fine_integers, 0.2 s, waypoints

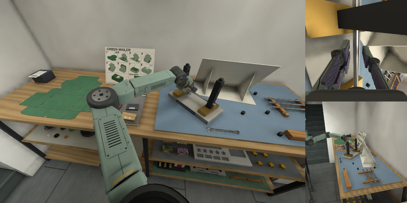R 886 -222 107, 51 -49 -70, 43 -56 71, 26. Base. Camera 240 3 558, 75 3 -66, 3 -100 0
88611,-22193,10727,22515,8206,4417,2560,0,0,0

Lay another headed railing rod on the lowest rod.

88567,-22216,10660,22518,8251,4368,2559,-2,15,-3
